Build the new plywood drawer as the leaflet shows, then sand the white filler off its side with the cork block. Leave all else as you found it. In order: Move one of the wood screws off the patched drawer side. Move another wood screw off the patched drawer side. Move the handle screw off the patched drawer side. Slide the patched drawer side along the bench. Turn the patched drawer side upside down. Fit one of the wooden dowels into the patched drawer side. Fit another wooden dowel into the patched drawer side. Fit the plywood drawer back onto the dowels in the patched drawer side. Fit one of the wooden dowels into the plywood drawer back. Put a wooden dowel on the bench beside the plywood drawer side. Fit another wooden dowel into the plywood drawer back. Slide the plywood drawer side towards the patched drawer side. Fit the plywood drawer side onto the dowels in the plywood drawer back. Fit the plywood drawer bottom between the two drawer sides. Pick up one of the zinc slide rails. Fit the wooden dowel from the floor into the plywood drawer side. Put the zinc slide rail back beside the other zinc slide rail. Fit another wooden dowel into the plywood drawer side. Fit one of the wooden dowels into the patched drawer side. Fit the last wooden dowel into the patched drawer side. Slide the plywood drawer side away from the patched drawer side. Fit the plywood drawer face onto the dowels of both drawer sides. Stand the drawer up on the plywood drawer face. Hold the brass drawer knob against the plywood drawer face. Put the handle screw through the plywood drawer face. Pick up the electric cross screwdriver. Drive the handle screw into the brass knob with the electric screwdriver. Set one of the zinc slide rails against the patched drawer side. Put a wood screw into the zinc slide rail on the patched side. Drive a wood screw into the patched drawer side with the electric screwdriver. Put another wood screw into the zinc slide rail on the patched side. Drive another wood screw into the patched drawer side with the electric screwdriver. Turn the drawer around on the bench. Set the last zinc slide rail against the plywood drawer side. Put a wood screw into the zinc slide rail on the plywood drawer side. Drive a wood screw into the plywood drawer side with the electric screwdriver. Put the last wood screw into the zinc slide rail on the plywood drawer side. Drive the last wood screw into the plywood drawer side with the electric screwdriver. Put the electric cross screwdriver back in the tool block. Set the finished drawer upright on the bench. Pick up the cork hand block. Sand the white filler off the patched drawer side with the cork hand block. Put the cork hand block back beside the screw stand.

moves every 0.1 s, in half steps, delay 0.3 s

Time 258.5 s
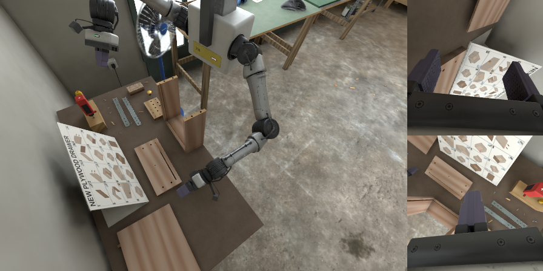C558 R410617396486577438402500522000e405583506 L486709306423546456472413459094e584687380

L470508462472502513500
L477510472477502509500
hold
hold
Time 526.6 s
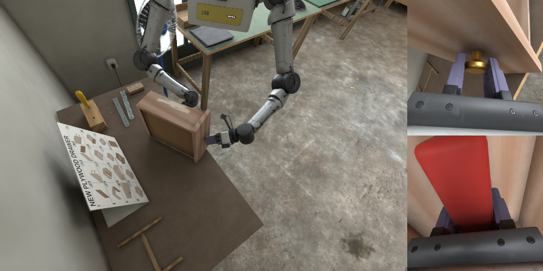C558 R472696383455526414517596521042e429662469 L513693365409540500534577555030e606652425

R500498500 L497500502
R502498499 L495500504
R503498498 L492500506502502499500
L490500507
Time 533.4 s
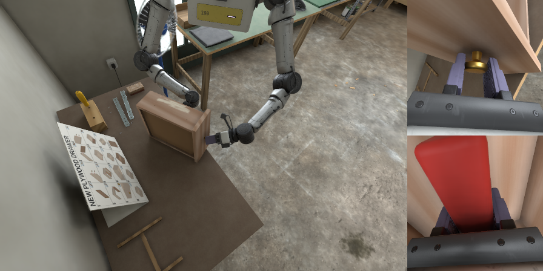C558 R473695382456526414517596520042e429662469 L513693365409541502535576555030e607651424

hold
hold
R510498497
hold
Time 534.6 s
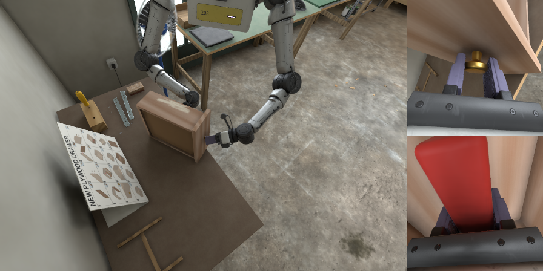C558 R473695382456525414517597520042e430662469 L513693365409540502534576555030e607651424

hold
hold
hold
R506498498503500500500 L492498506500500500500
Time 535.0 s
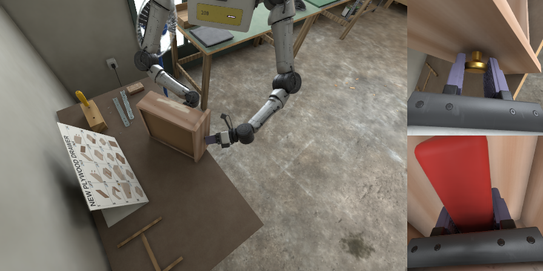C558 R473695382456525414517597520042e430662469 L513693365409540502534576555030e607651424

R503500498 L495498504
R497500500 L498498501499500498500
R492502503502502503500 L502498499497498500516
R485502506
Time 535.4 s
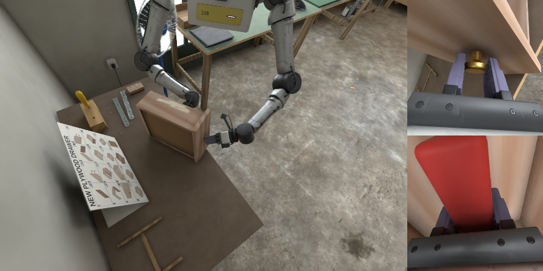C558 R473695382456526414517597520042e430662469 L513693365409540501534576555030e607651424

R480502510
R486500505501502502500
hold
hold
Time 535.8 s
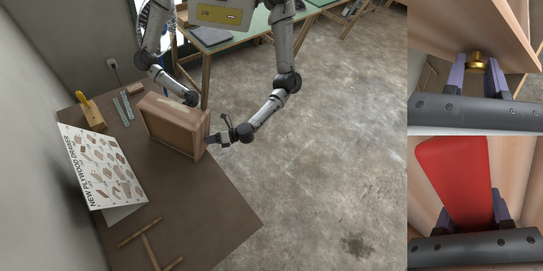C558 R472696383456526414517596520042e429662470 L513693365409541500534576555032e607652424

hold
hold
hold
R507498512 L511500492
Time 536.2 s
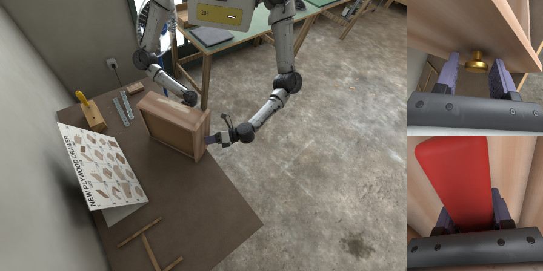C558 R470696384455526415517596521042e428662470 L513693365409541500534577555046e607651424

R515498527 L524496485500502500517
R525500544e502508516 L531480488496508498500
R532500554e504510519 L526458491492518499500
R534492557498498504500 L513430501486530498500
R537482550497494510500 L500408510481540494500
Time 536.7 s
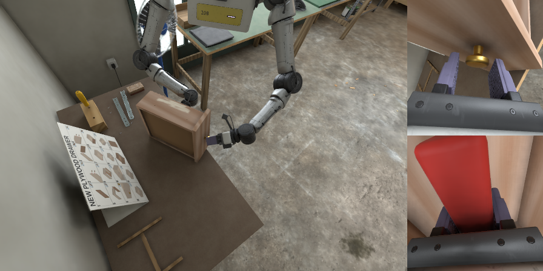C558 R472696387455526415517596521042e428663472 L515692364409541500534577554046e608651424

R542454536493484525500 L492400516477544492500
R547424520488472538500 L492400516477544489500
R552404509484464546500e478476467 L492400516479542488500
R555396504482462550500e475470456 L493398515477542485500
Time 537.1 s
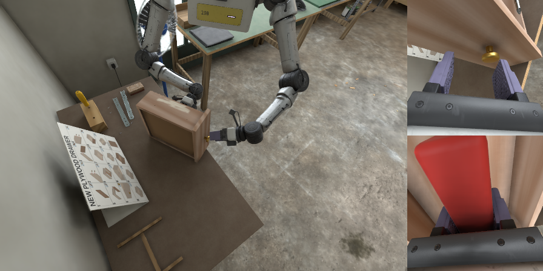C558 R479694398456524413513597520042e429665476 L519679364411544514546580539063e612644419

R556394501482462553500e474464452 L495400514477540482500
R555394497481460556500e471458450 L495400514477540479500
R552396489480460554500e469450444 L495402514478538477500
R549400479482460553500e468440439 L495400514477534475500
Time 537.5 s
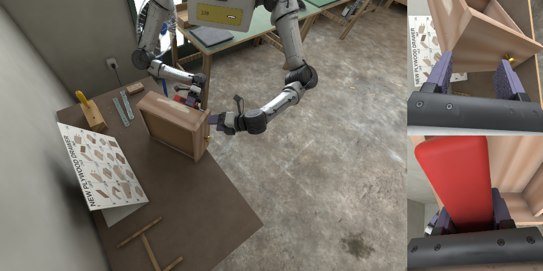C558 R490676402474503404478597509042e425661471 L517657367423555532560579508063e612632409

R545404467482460553500e466428433 L497400512476532471500
R542406456480460554500e464414430 L497400510478530469500
R537410446482460553500e464400430 L496402508476528468500
R534410438483460555500e465386432 L496400508476524468500
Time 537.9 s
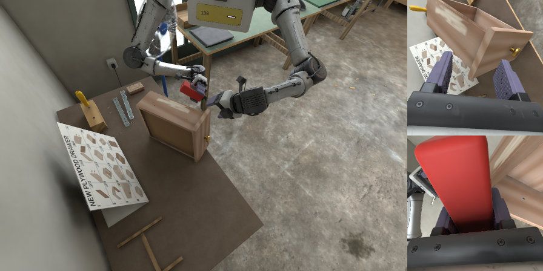C558 R500657401500487401447584489042e419651459 L517639370441571539570569481063e607616400

R531412435483460555500e470376435 L497400510477522465500e457388479
R530414433483460555500e476366441 L499400508477520462500e461362487
R529416431482460553500e485360446 L498398507477516462500e462346498
R527418433483462552500e496358454 L498400507478512464500e457348512
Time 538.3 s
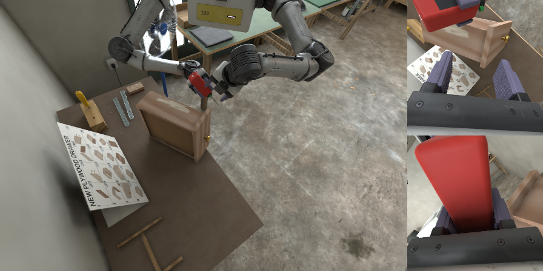C558 R510635390539481410425550457042e412631444 L516615373471590534577543452063e599597393

R523432446486470542500e504382468 L499418506483508470500e463378520
R514450462491478532500 L501442504486506478500e470412520
R507474480496488518500 L501470502493504488500e485454513
R501488492499496506500
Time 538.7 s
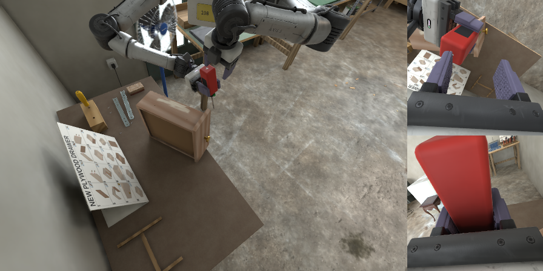C558 R516618376568492427429513431042e409603433 L515593374501598519577512438063e590566392

L500500500
hold
hold
hold
